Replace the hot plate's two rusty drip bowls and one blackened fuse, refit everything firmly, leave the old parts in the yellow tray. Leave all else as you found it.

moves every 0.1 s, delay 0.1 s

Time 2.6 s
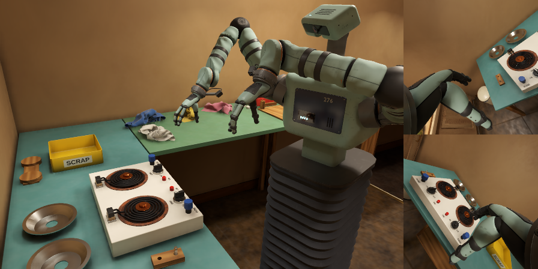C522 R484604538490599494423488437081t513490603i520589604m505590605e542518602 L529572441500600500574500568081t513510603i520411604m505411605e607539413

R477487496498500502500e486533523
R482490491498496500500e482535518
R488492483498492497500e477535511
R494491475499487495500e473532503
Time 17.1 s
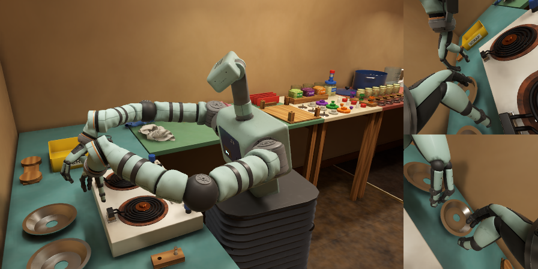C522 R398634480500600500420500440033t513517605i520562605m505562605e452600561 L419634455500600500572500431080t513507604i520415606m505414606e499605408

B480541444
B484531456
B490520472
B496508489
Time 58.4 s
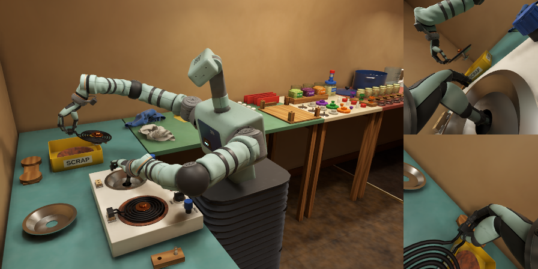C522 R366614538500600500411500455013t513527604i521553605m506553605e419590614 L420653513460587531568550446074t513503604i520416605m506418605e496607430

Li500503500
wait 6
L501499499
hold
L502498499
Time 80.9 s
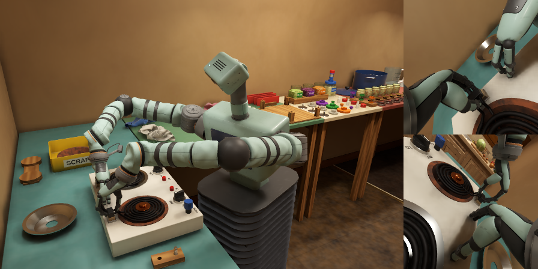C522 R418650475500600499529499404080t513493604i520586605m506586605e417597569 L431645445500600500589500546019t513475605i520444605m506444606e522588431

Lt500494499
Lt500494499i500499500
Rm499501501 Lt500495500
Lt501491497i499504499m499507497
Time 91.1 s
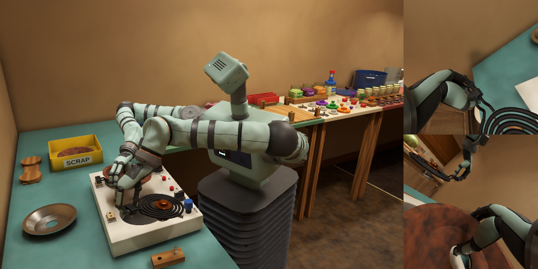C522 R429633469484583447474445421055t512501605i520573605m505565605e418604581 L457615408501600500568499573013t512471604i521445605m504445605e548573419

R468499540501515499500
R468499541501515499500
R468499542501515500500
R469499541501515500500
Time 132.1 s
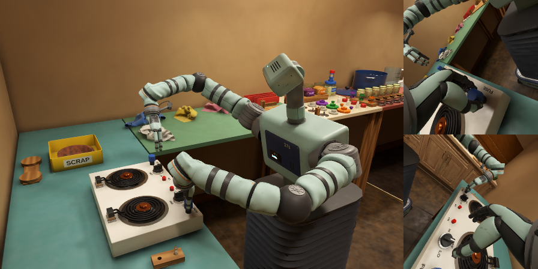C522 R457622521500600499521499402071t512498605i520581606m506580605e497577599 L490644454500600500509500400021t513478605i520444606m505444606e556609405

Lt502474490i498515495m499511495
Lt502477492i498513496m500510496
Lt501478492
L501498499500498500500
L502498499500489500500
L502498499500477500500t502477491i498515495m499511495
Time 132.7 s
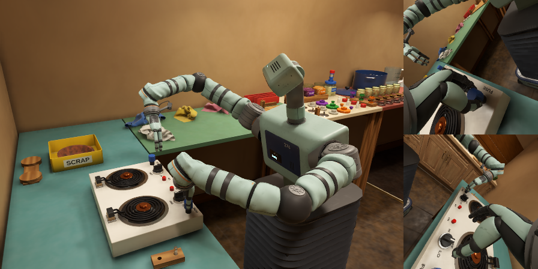C522 R457622521500600499521499402071t512498605i520581606m506580605e497577599 L490644454500600500512500401020t513477605i520444606m506444605e558609403

L501498499500463500500t503475490m499512495
L501498499500451501500t505473488i497516494m499514494
L501498499500447501500t507470486i496517493m499515493
L500498499500447500500
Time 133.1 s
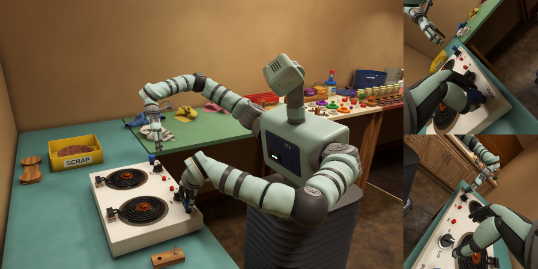C522 R458622521500600499521499402071t512498605i520581606m506580605e497577599 L490644454500600499567499426019t510476604i521445605m505444605e567602397

L500498500500446500500
L500498500500446501500i497518494
L500498500501447501500
L500498500501447501500
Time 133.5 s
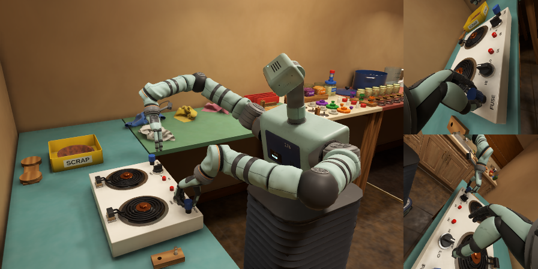C522 R458622521500600500521499402071t512498605i520581606m506580605e497577599 L490644454501600500600499498019t513477604i521445605m504446604e564590401

L500498500500446500500m501512495e472470537
L500498500499446500500
L500498499499446500500
L500498499500448500500t504475491i497512496m500509496
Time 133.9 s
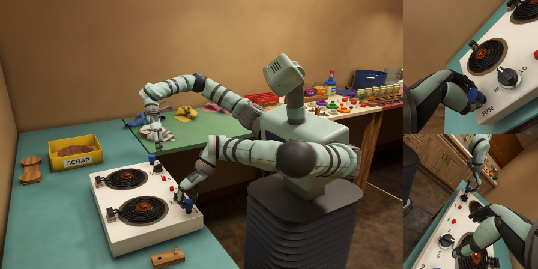C522 R457622521500600500521499402071t512498605i520581606m506580605e497577599 L490644454500600500570500571019t512477604i522446605m505446605e553577419

L500498499500458500500t502491498i499504499m500503499
L501498499500469500500t501500500i500499500m499500500
L501498499500483500500t502501500i500498500m500499500
L501498500500497499500t502500500i500497500m500498500
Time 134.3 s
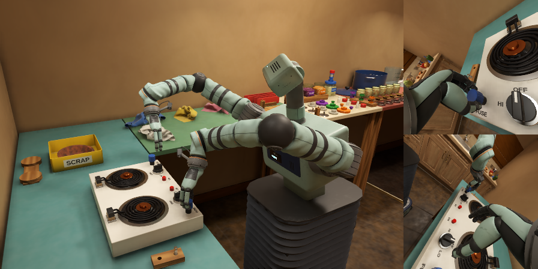C522 R457622521500600499521499402071t512498605i520581606m506580605e497577599 L490644454499600500521500598022t510480605i522446605m504445605e548571432

L502498500500510499500t502500500i500497500m500497500
L502499500500523500500t502504499i500494500m500494500
L502499500501537500500t501505499i499494500m500494500
L502499499501548499500t501503500m501496500
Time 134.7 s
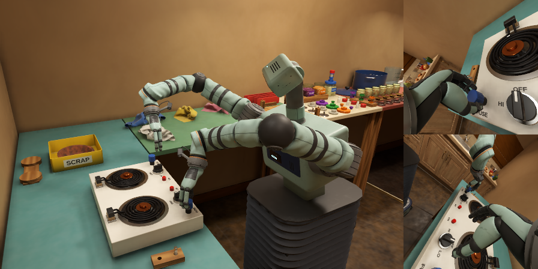C522 R457622521500600499521499402071t512498605i520581606m506580605e497577599 L490643454500600500544500590030t512483604i521441605m505440605e551574423

L502499499500552500500t500501500
L502499500500553500500t500499500
L501499500501554500500t500499500
L501499500501554500500
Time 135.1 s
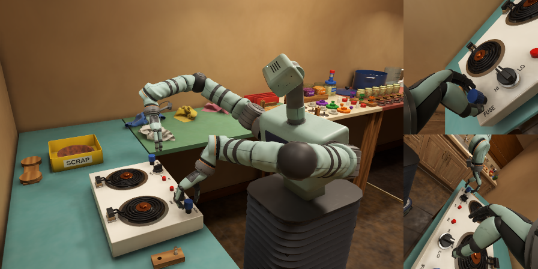C522 R457622521500600499521499402071t512498605i520581606m506580605e497577599 L490643454501600499595500532035t513485604i521438605m505438605e562588404

L502499499501553500500
L501499499501553500500
L500499500501554500500
L500499500501554500500
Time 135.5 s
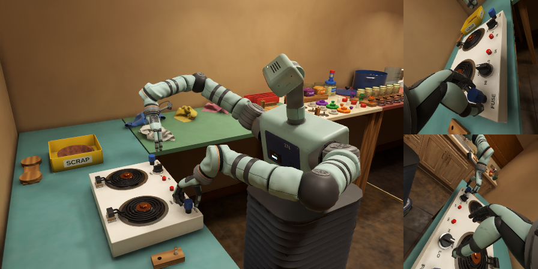C522 R458622521500600499521499402071t512498605i520581606m506580605e497577599 L490644454501600498588499453034t513484604i521438605m505438605e567599397

L501499500501553500500
L501499500501551500500t500498500i499503500m500502500
L501498501501542500500t500496500i499505500m500504500
L501498501501531500500t500496500i500505500m500504500
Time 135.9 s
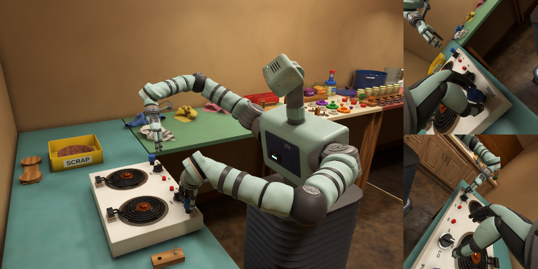C522 R457622521500600500521500402071t512498605i520581606m506580605e497577599 L490644454500600500529500404032t513483604i520439605m505439605e559608402

L502498501500516500500t500496500i500505500m500504500
L502499500499503500500t500497500i500499500m500504500
L502499499499489500500t500497500i500498500
L502499499500476500500t500501500i500502500m500499500
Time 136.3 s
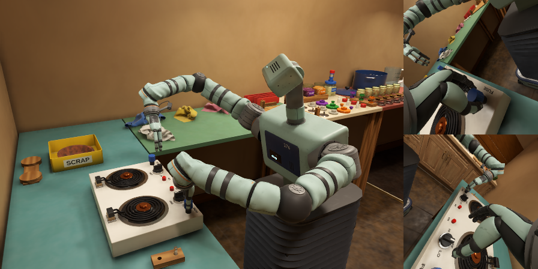C522 R457622521500600499521499402071t512498605i520581606m506580605e497577599 L490643454500600500512500401025t513480604i520442605m505443605e558608403

L502499499500462501500t501490497i499508498m500505498
L502498499500452501500t502478493i498514497m499510496
L502498499500448500500t503470487i498518494m499515493
L501498500500447500500t503471488m499514494
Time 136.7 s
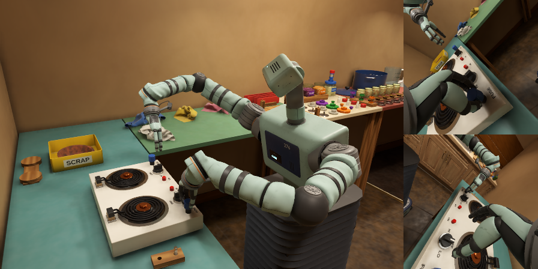C522 R457622521500600499521499402071t512498605i520581606m506580605e497577599 L490644454501600499567499426020t513476604i520443605m505444604e567601397

L501498500500446501500t503471488i497518494m500515494
L501498500500447501500m500514494
L501498500501447501500t503473489i497516495m500513495
L501498500501446501500t503475490i498514495m500511495e477471529
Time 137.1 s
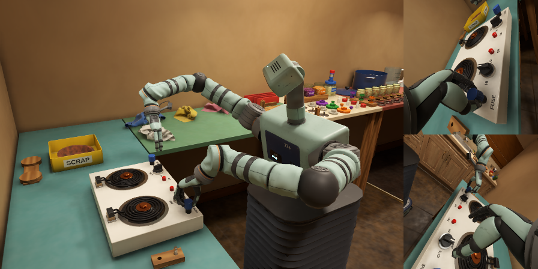C522 R458622521500600499521499402071t512498605i520581606m506580605e497577599 L490644454501600499599499487019t513477604i520444605m505445604e566592399

L500498500500446500500t502479493i498512497m500509497
L500498500500447500500t502483494i498510497m500507497
L500498500500447500500t502485496i498508498m499505498
L500498499499448500500t501490498i499506499m500504499
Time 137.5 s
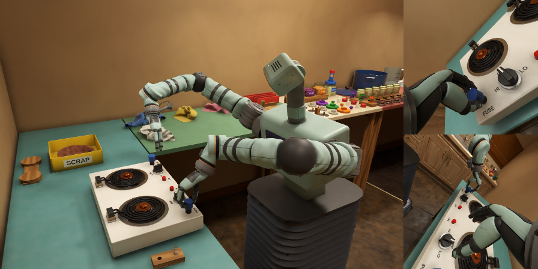C522 R458622521500600500521499402071t512498605i520581606m506580605e497577599 L490644454500600501577500563020t512478604i521445605m506446605e556579414

L501498499499457500500t501496500i500502500m500501500
L501498500500469500500t501499500i500499500m501499500
L501498500500483500500t501499500i500498500m500498500
L501498500500496500500t502500500i500497500m500498500
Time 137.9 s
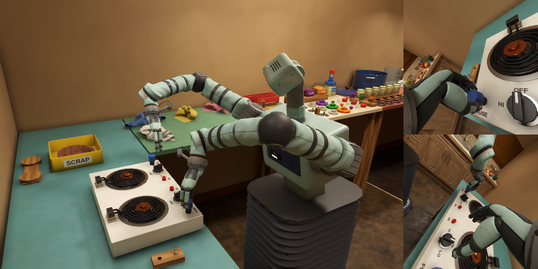C522 R457622521500600499521499402071t512498605i520581606m506580605e497577599 L490643454499600500524501597023t511480605i521445606m505445605e549571432

L502499500501510499500t502500499i500496500m500497500
L502500500501523499500t502504499i500494500m500494500
L502499500501537500500
L502499500501548500500
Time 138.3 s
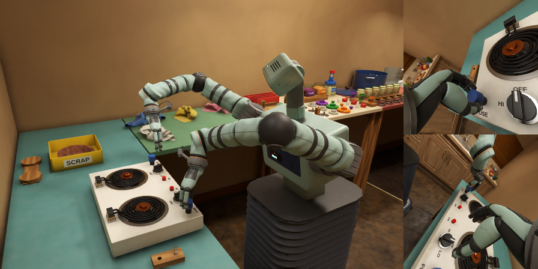C522 R457622521500600499521499402071t512498605i520581606m506580605e497577599 L490643454500600500543500590031t513483604i521439606m506440605e551573424

L502499499500553500500t500501500
L502499499500554500500t500499501
L501499500500553500500i499500500
L501499500501553500500
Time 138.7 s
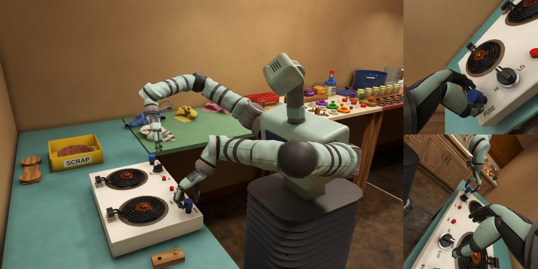C522 R457622521500600499521499402071t512498605i520581606m506580605e497577599 L490643454501600499595500532034t513485604i521438606m506438605e562586404

L501499499501553500500
L501498499501554500500
L501498500501554500500
L500498500502553500500
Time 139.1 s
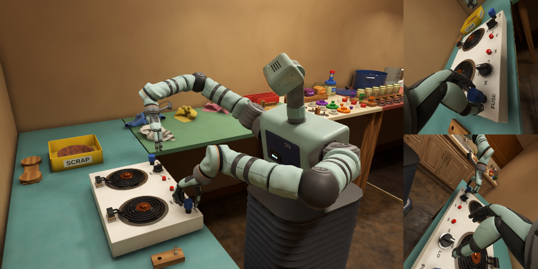C522 R457622521500600499521499402071t512498605i520581606m506580605e497577599 L490643454501600498588499453034t513484605i520438606m506438605e568597397

L500499500501553500500
L501499500501552500500t500496500i500504500m500502501
L502499501501542500500t500494500i500506500m500504501
L501498501501531501500t500494500i500506500m500505500
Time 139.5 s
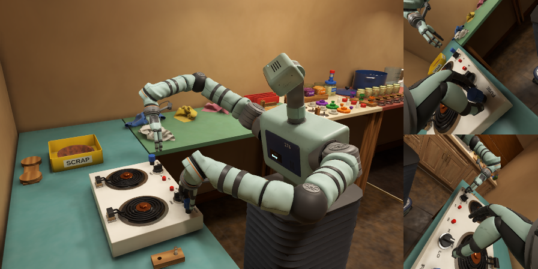C522 R457622521500600500521500402071t512498605i520581606m506580605e497577599 L490643454500600500529500404030t513482605i520440606m506439606e559607402

L502498500500516501500t500497500i500502500
L502498500499505500500t500493498i500505499m500503499
Lt501483494i499509497m499507497
Lt502477492i499512496m499510496
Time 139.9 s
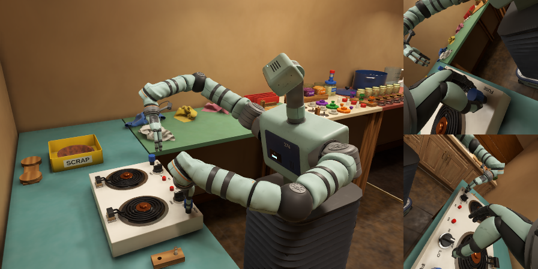C522 R457622521500600499521499402071t512498605i520581606m506580605e497577599 L490643454500600500508500400023t513478605i520442606m505442605e557608405

Lt502479492
Lt502479492i498513496m500511496
Lm500510496
hold
Lt502479493
hold
Lt502480494i498512497m500509497
Lt501481494
Lt501482494i498511497m500508497
Lt501484494i499510497m500507497
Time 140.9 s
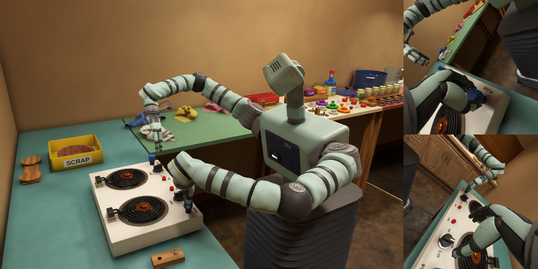C522 R457622521500600499521499402071t512498605i520581606m506580605e497577599 L490643454500600500508500400020t513476604i520443605m505444605e557607405

L501498500500494500500t501487496i499508498m501506498
L501498500500483500500
L502498499500469500500t501484496i498509498m500506498
L502498499500456500500
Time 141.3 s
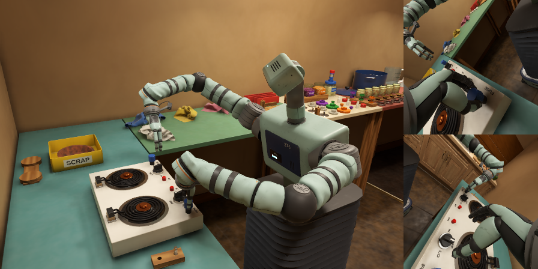C522 R457622521500600499521499402071t512498605i520581606m506580605e497577599 L490643454500600499527499404021t513477604i520443605m506444605e559607403

L501498499500449501500t502482494i498510497m499507497
L501498500500447501500t502481494i499511497m500508497
L501498500501447501500t502481493
L501498500501447500500
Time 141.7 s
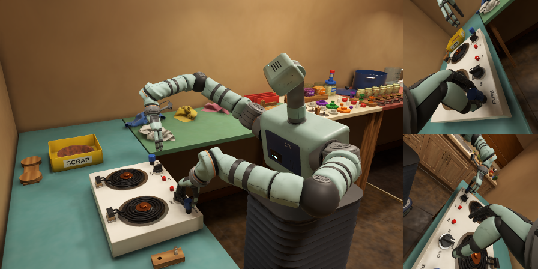C522 R458622521500600500521499402071t512498605i520581606m506580605e497577599 L490643454500600500591500458020t513477604i521444606m505444605e568595397

L501498500500447500500t502482494i498510497e486471518
L500498500500446500500
L500498500500446500500
L500498500499446500500
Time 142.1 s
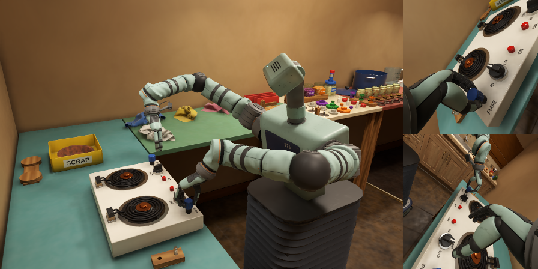C522 R458622521500600500521499402071t512498605i520581606m506580605e497577599 L490643454501600501593499537020t512477604i520444605m506444605e560582407

L500498500499446500500
L500498499499446500500t503480493
L500497499499452500500t502490498i499505499m500504499
L500497499499463500500t500499500i500499500m500499500
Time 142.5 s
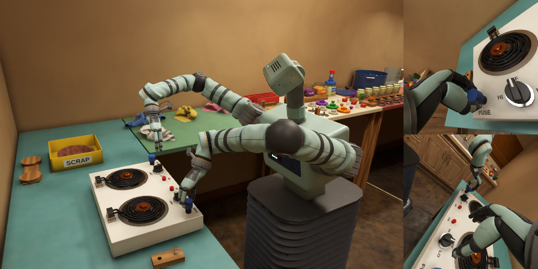C522 R457622522500600499521499402071t512498605i520581606m506580605e497577599 L490643454500600500539500592021t511478604i520445605m506445605e550571427

L501497499499477500500t501500500i500498500m500499500
L501498500500490500500t501500500i500497500m500498500
L501499500500503499500t502500500i500497500m500498500
L502499500500517499500t501501500i500497500m500497500
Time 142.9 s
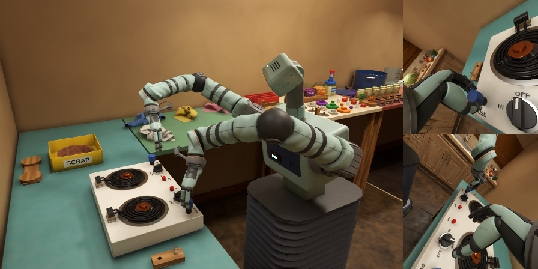C522 R457622521500600500521499402071t512498605i520581606m506580605e497577599 L490643454500600500522500597026t511481605i520442605m506443605e549570433

L502499500500531499500t502504499i500495500m500495500
L502499499500543500500
L502499499501550500500t501503500
L502499499501553500500t500501500
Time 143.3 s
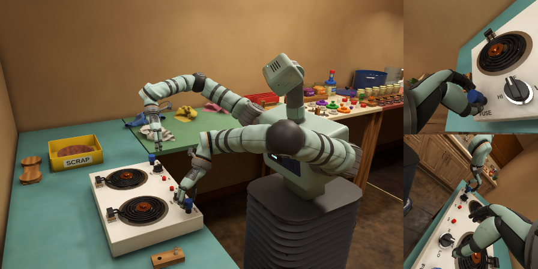C522 R457622521500600499521499402071t512498605i520581606m506580605e497577599 L490643454500600500567500574033t513484604i520438605m506438605e553573422

L502499499500554500500
L501498500500554500500
L501498500501553500500
L501499499501553500500
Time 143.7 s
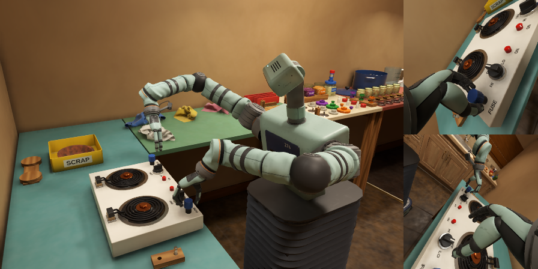C522 R457622521500600499521499402071t512498605i520581606m506580605e497577599 L490643454501600499600499491034t513484604i520437605m506438605e566590400

L501499499501553500500
L500499499501553500500
L500499500501553500500
L501499501501554500500
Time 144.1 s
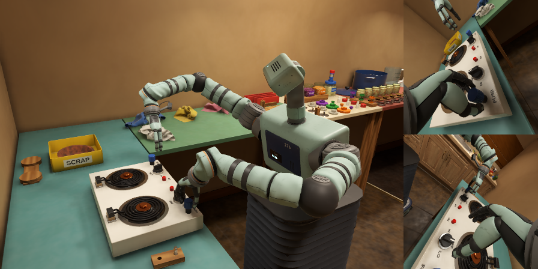C522 R457622521500600500521499402071t512498605i520581606m506580605e497577599 L490643454500600499562499422034t513484604i520437605m506438605e565601398

L501498501501548500500t500496500i500505500m500505500
L501498501501537500500
L502498501500523500500t500496500i500505500m500505500
L502499500500510500500t500496500i500505500m500504500
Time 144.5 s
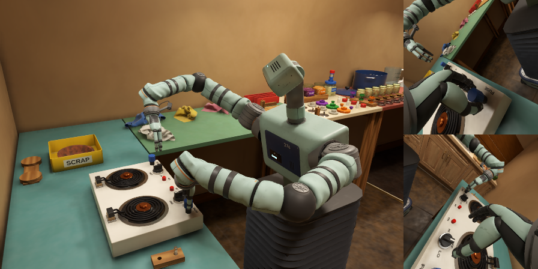C522 R457622521500600500521499402071t512498605i520581606m506580605e497577599 L490643454500600500513500401027t513481604i520441605m506442605e558607403

L502499499500496500500m499500500
L502499499500482500500t500501500i500501500m499500500
L501499499499469500500t501489498i499506498m500506498
L501498499499456500500t502477492i498512496m500512495e522483483
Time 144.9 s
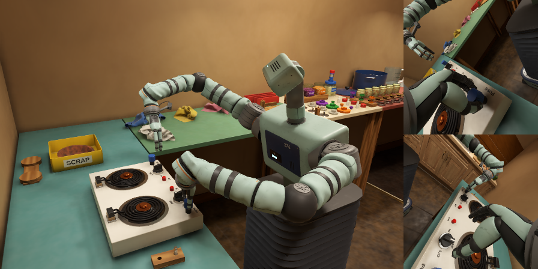C522 R457622521500600499521499402071t512498605i520581606m506580605e497577599 L490643454501600500527500404024t513480604i521443606m505443605e559607403

L501498499500449501500t503470487i497517494m500515493
L502498499500447501500m499514494
L502498500500447501500t503472488
L501498500501447501500
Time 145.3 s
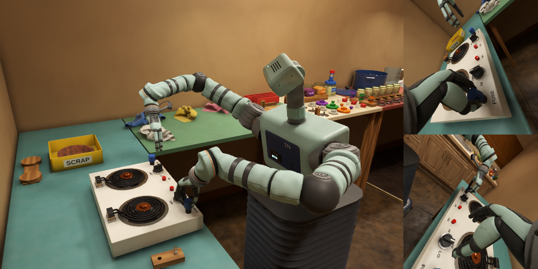C522 R458622521500600499521499402071t512498605i520581606m506580605e497577599 L490643454500600499591499458019t513476604i520444605m504445605e568593398

L500498500501447500500t502475490i498515495m500513495
L500498500501446500500t502477491i498514495m501511495
L500498500500446500500t501480492i498512496m501509496
L500498500500446500500t501482494i498509497m500507497
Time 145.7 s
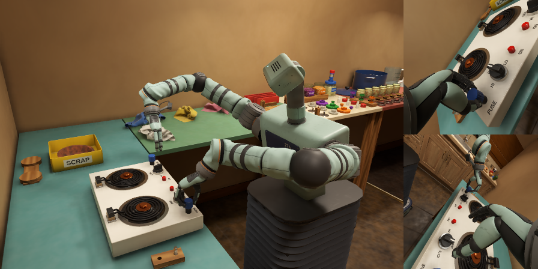C522 R457622521500600500521500402071t512498605i520581606m506580605e497577599 L490643454501600501593499538020t513478604i521445605m505446604e560581408

L500498500499446500500t501483495i498508498
L501498500499447500500t502481495
L501498499499453500500t501490498i499504499m500503499
L501498499500463500500t501500500i501500500m501500500
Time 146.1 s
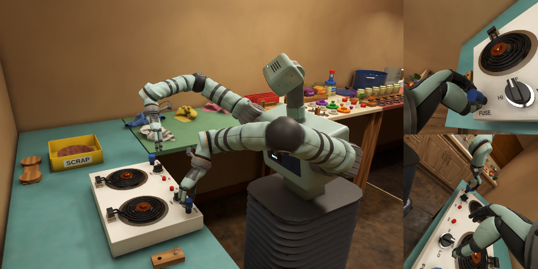C522 R457622522500600499521499402071t512498605i520581606m506580605e497577599 L490643454500600500540500592021t511479604i520445605m505446604e551570428

L501498500500476500500t501500500i500499500m500499500
L501498500500490500500t501501500i500498500m500498500
L502498500500504500500i500497500m500498500
L502499500500516499500t501501499i500496500m500497500
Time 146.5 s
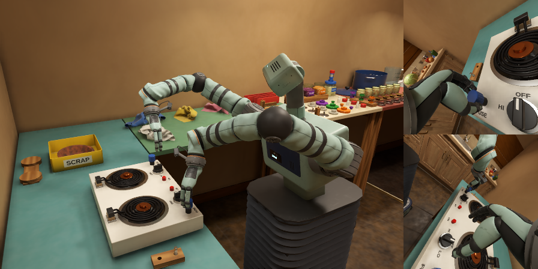C522 R457622521500600499521499402071t512498605i520581606m506580605e497577599 L490643454499600500523501597026t511481604i520443605m505443605e549569433

L502499500500530499500t501504499i500495500m500495500
L502499500501543500500t501503500i500496500m500495500
L502499500501551500500
L502499499500553500500
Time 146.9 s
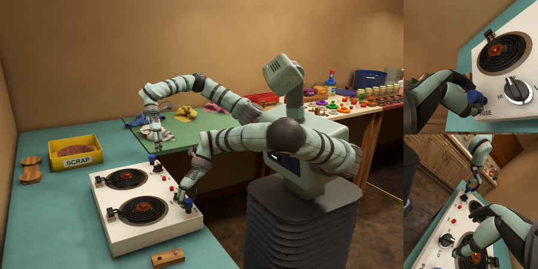C522 R457622521500600499521499402071t512498605i520581606m506580605e497577599 L490643454500600500567500574033t512484604i520439605m505439605e553572422

L501499499500553500500i500499500
L501499500501553500500t500499500
L501499500501554500500
L501499499501554500500
